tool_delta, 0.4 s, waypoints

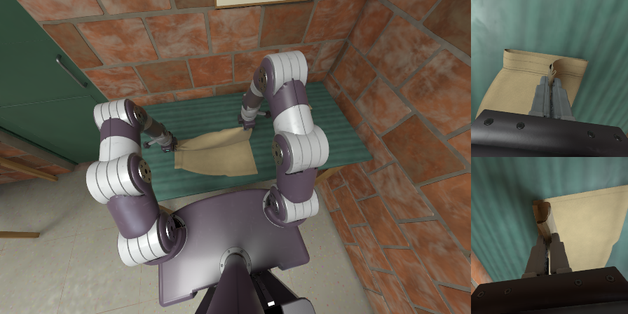R 54 665 520, -4 98 20, 19 21 -96, 10. L -349 768 453, -6 98 19, -18 -20 96, 7. Base. Camera 1653, 0 89 46, 100 0 0

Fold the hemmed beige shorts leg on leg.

R500531506509499500496 L501492506491501500501 B500500500
